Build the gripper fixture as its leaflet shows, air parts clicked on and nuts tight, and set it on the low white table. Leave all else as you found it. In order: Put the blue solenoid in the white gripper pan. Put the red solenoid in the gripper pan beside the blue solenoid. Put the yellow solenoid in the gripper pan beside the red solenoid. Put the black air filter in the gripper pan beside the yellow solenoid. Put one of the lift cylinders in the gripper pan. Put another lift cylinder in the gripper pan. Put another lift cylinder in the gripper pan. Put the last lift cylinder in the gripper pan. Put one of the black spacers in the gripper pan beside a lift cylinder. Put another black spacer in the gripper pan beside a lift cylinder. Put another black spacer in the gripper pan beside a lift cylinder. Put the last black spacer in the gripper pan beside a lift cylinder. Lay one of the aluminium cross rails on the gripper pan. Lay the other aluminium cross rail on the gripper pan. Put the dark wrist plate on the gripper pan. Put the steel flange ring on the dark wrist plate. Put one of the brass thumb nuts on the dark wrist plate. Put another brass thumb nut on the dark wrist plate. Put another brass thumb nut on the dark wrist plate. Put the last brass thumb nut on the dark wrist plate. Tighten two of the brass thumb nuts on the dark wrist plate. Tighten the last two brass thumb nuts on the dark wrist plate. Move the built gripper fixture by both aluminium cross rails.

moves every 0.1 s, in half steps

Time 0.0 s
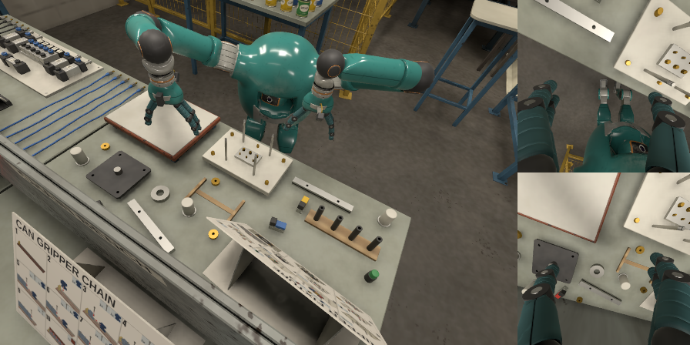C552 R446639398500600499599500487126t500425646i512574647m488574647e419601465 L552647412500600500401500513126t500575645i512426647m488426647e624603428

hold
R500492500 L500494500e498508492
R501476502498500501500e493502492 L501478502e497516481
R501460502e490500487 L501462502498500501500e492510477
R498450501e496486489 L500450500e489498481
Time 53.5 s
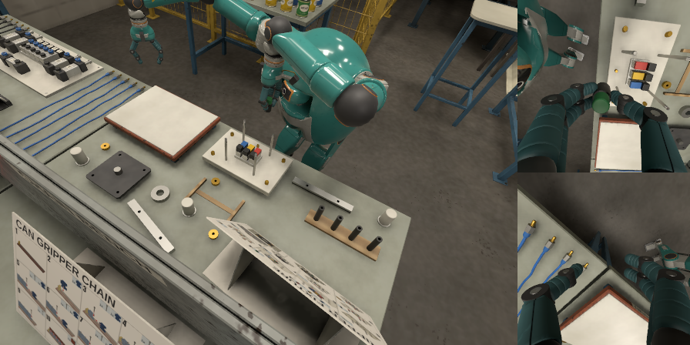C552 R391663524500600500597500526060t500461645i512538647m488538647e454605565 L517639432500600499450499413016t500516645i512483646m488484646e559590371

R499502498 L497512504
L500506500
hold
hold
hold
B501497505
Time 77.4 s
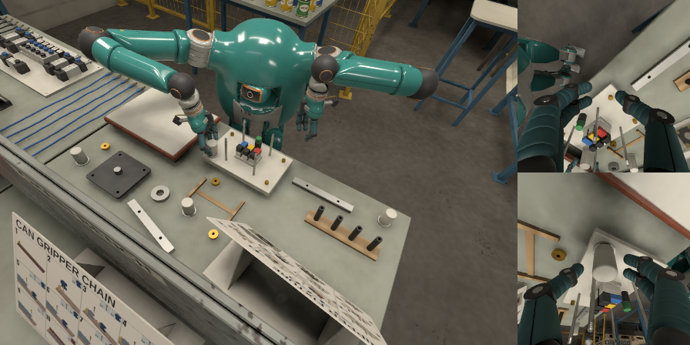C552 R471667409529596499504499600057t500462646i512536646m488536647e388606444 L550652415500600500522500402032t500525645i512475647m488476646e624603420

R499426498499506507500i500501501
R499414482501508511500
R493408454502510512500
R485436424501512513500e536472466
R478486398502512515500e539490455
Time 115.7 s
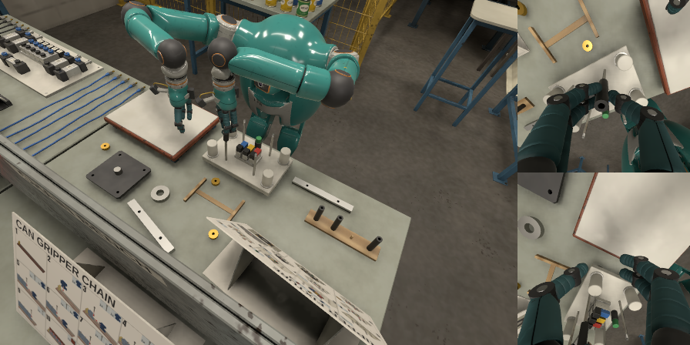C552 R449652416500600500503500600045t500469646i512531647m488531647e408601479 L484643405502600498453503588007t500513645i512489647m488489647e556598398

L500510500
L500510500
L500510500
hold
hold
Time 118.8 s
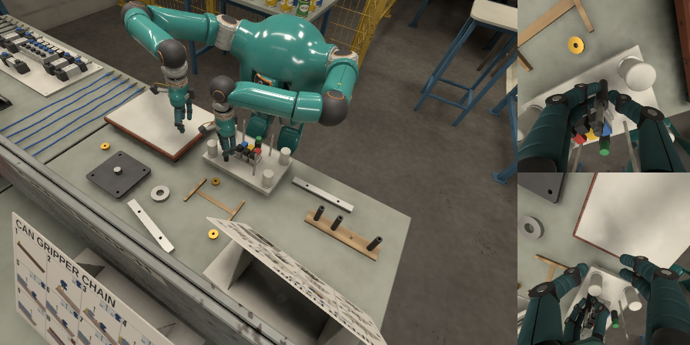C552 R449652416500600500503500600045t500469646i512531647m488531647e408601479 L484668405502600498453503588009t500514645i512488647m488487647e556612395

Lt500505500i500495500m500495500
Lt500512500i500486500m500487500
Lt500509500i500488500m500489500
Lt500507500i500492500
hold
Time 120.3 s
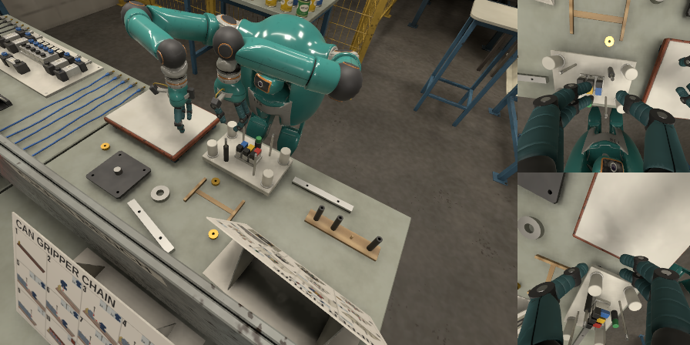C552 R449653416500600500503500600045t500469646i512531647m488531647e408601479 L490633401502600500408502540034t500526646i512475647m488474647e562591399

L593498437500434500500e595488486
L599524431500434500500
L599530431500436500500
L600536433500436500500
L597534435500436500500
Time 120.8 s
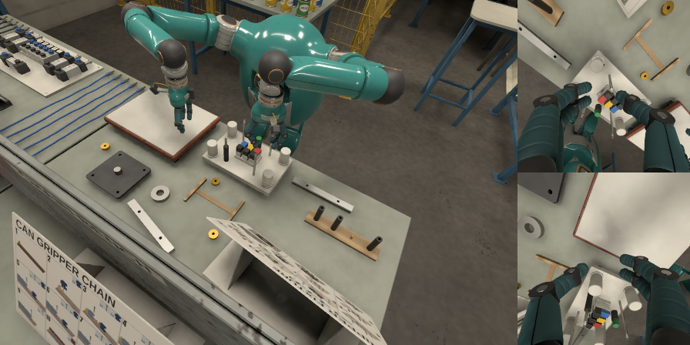C552 R449652416500600500503500600045t500469646i512531647m488531647e408601479 L516637383501600501402501479034t500526646i512475647m488474647e588592396

L598534434500436500500
L597534432500436500500e577512510
L597534432499436498500
L597534435499436498500
L598536434499436498500
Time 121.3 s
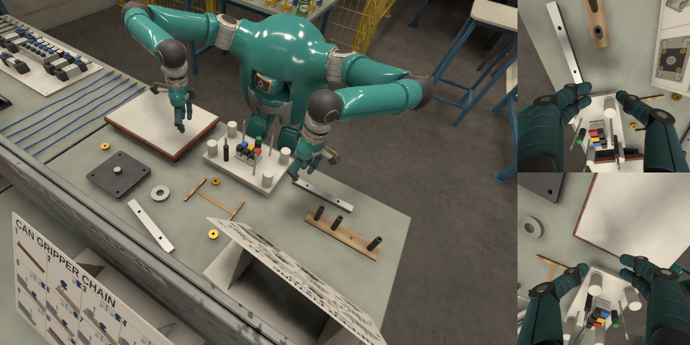C552 R449653416500600500503500600045t500469646i512531647m488531647e408601479 L543647365500600501433501426034t500526646i512475647m488474647e609597399

L597534435497436499500
L591534438497440499500
L583530443498446501500
L570532452500452500500
L555534463499460498500
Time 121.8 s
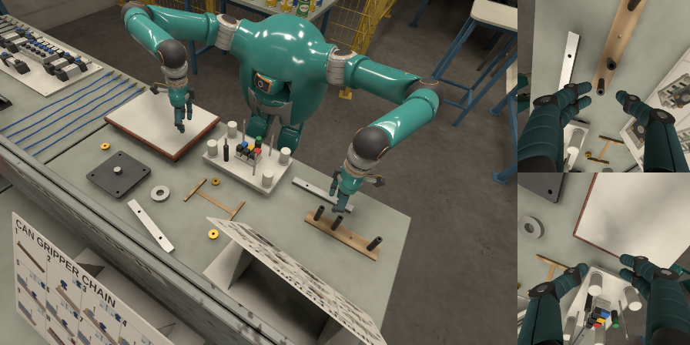C552 R449652416500600500503500600045t500469646i512531647m488531647e408601479 L567656349500600501481501402034t500526646i512475647m488474647e619602402

L537534475499470498500
L522530486497480499500
L509522495
L502514499500498500500
hold
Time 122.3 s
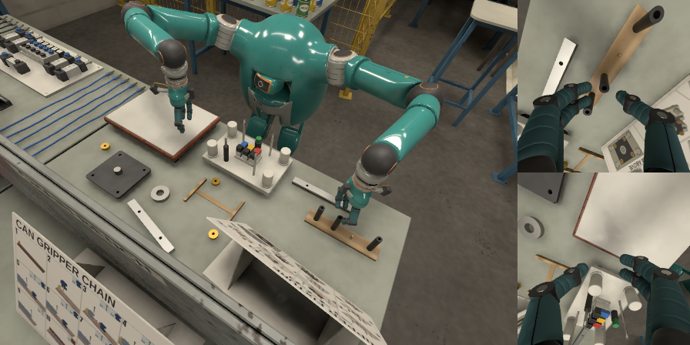C552 R449652416500600500503500600045t500469646i512531647m488531647e408601479 L573663345500600500497500400034t500526646i512475647m488474647e621604402

hold
hold
L501520497t500495500i500505500m500506500
L502538495
L501546497498502501500t500497500i500502500m500502500
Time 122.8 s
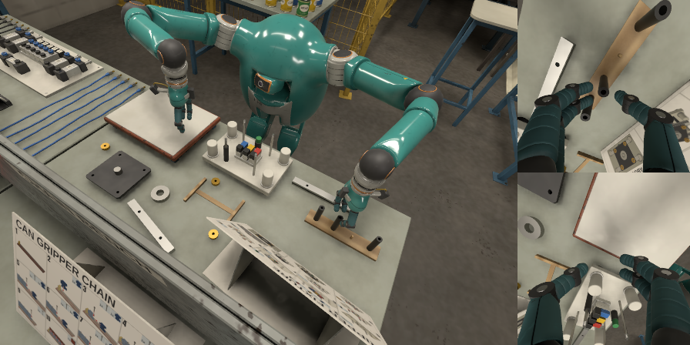C552 R449652416500600500503500600045t500469646i512531647m488531647e408601479 L573667344500600501497501400028t500523646i512478647m488478647e621606401

L499542498t500496499i500503499m500504499
L500530500t500499500i500501500m500502499
L500518500t500496499i500503499m500504499
Lt500494498i500505499m500505498
L500502500t500500501i500501500m500499500
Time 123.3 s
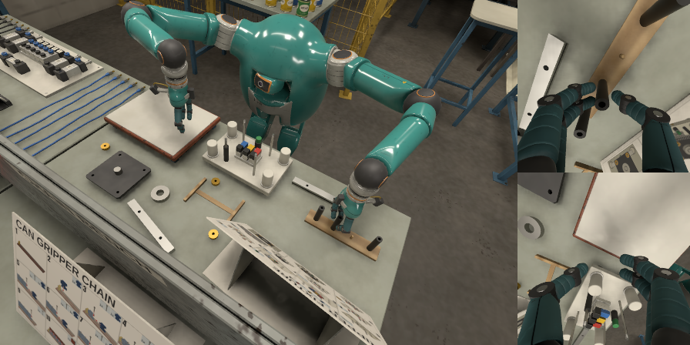C552 R449652416500600500503500600045t500469646i512531647m488531647e408601479 L573675344500600500497500400020t500519645i512481646m488482646e621609401

Lt500502501i500499501m500498501
hold
Lt500496500i500503500m500503500
Li500505500m500505500
Lt500495500m500505500
Lt500495500i500504500m500505500
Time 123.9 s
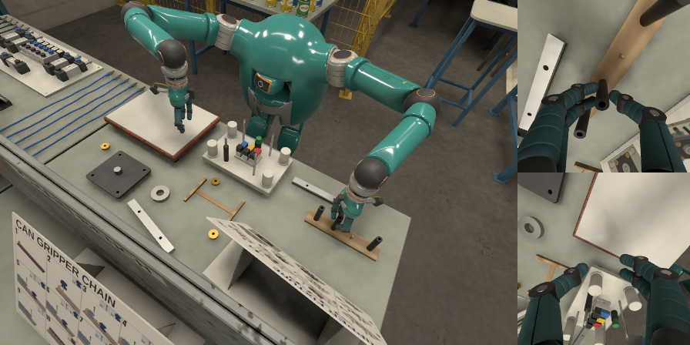C552 R449652416500600500503500600045t500469646i512531647m488531647e408601479 L573675344500600500497500400014t500516645i512485646m488485647e622609401

Lt500495500i500505500m500505500
Lt500495500i500505500m500505500
Lt500499500i500501500m500501500
Lt500496498i500502499m500503499
Lt500493496i500504497m500505497
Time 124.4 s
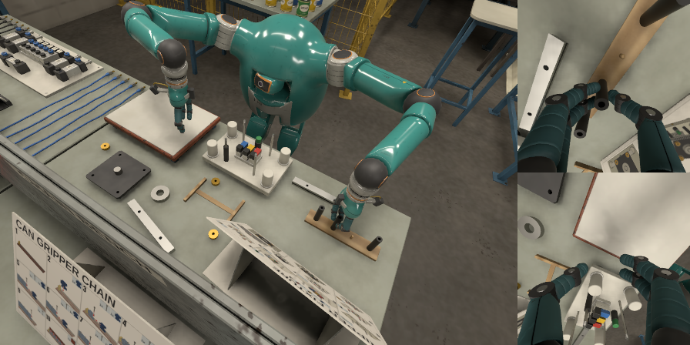C552 R449652416500600500503500600045t500469646i512531647m488531647e408601479 L573674344500600500497500400009t500513646i512487647m488487647e622608401

Lt500491496i500506497m500506497
Lm500506497
Lt500492497i500507498m500507498
L500498500
L502484499500498500500
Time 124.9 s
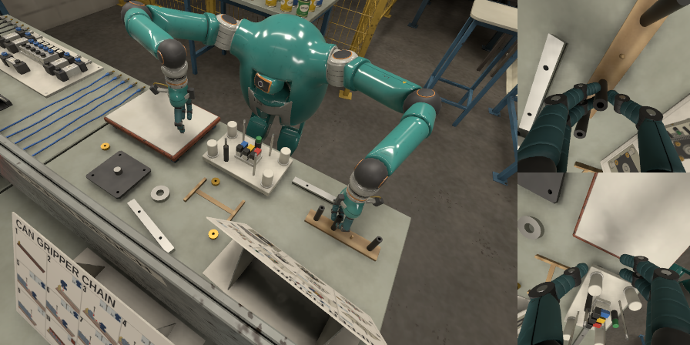C552 R449652416500600500503500600045t500469646i512531647m488531647e408601479 L573674344500600500497500400007t500512645i512488646m488488647e622608401

L503466501
L500452512502502499500
L493446529502506499500
L486446561500510500500
L481454590500514500500e537468534
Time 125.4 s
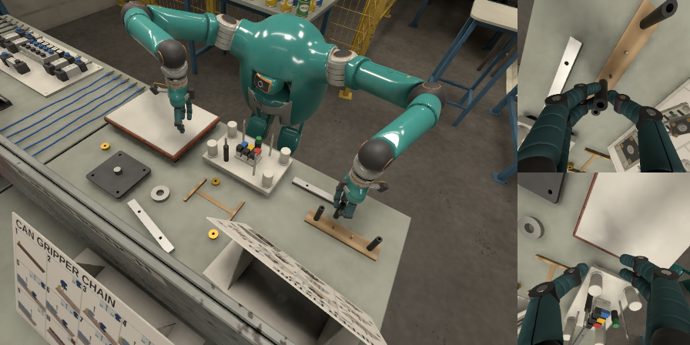C552 R449653416500600500503500600045t500469646i512531647m488531647e408601479 L572662351500600500493500400007t500512645i512488646m488488647e625604404

L480458609500518500500e538472536
L475458617500520500500
L469456618502520499500
L460458614503520501500
L444458604503520501500
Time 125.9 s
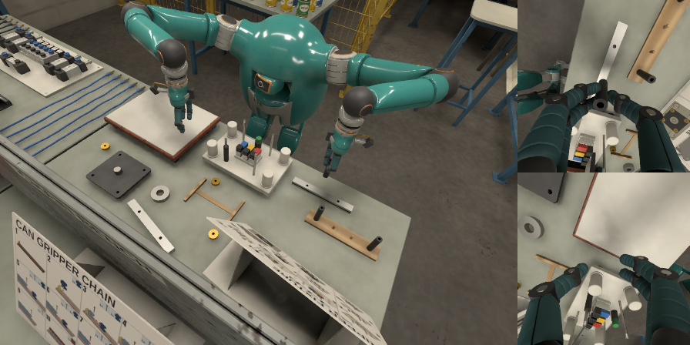C552 R449652416500600500503500600045t500469646i512531647m488531647e408601479 L564650382500600499475499403007t500512645i512488646m488488647e632598412

L426456594502520499500
L411456579502520499500e434466468
L401458569503518501500
L399462558503518501500
L407466551503518501500
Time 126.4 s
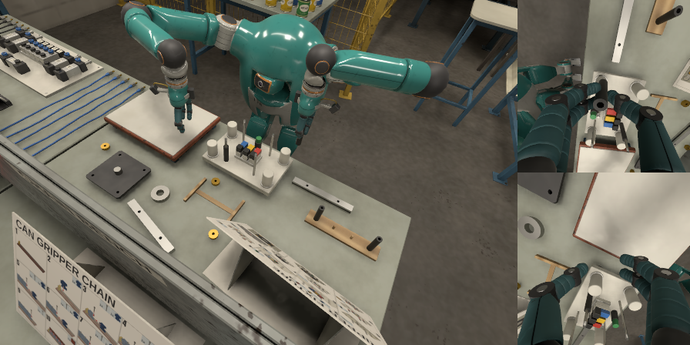C552 R449653416500600500503500600045t500469646i512531647m488531647e408601479 L540639403501600499458499409007t500512645i512488646m488488647e614590404

L419474543501514502500
L432486538501512502500e430480489
L451502527501510502500e449488494
L469514517500506500500
L486518508500504500500
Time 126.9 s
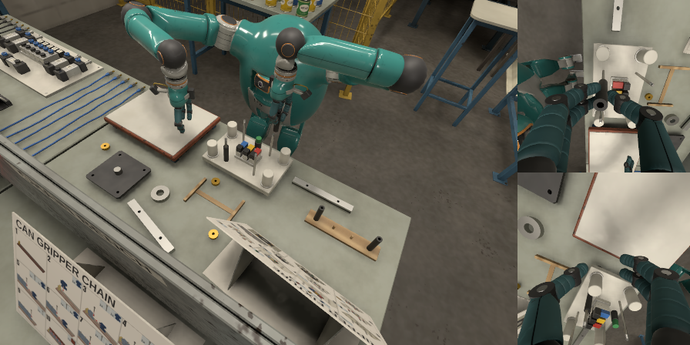C552 R449653416500600500503500600045t500469646i512531647m488531647e408601479 L523637412501600499449500414007t500512645i512488646m488488647e597586400

L497512502
L499506498501500502500
L499502498
hold
hold
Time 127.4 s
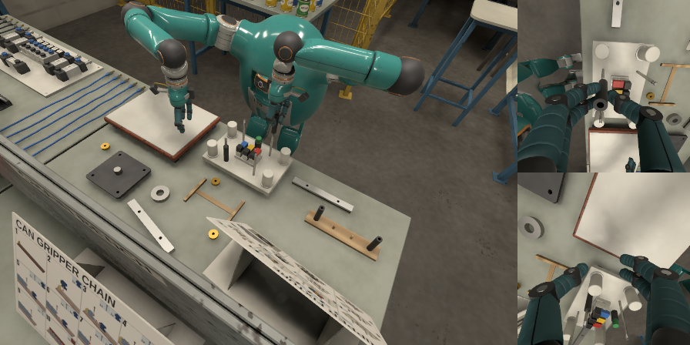C552 R449652416500600500503500600045t500469646i512531647m488531647e408601479 L523638412500600500448500415007t500512645i512488646m488488647e596587400

L499500498503500498500
L498502497507500496500
L498504497507500496500
L500506500
hold
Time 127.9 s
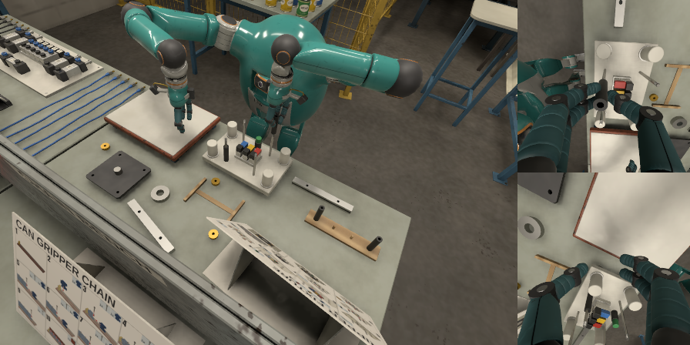C552 R449653416500600500503500600045t500469646i512531647m488531647e408601479 L522639412502600504448505415007t500512645i512488646m488488647e595588399

hold
hold
L500502500
L500508500
L500510500
L500510500
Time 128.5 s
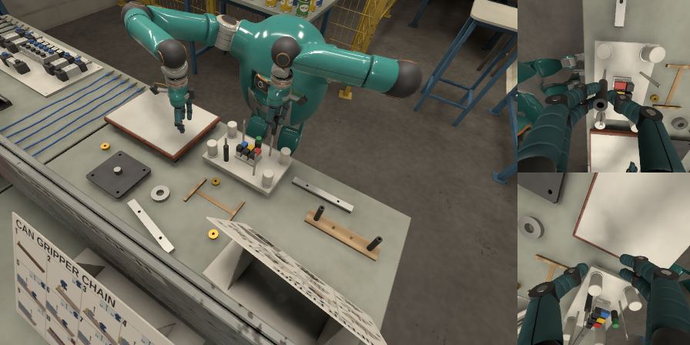C552 R449652416500600500503500600045t500469646i512531647m488531647e408601479 L523641412502600504448505415007t500512645i512488646m488488647e595588399

L501510502
L501510502
L500510500
L500510500
L500510500
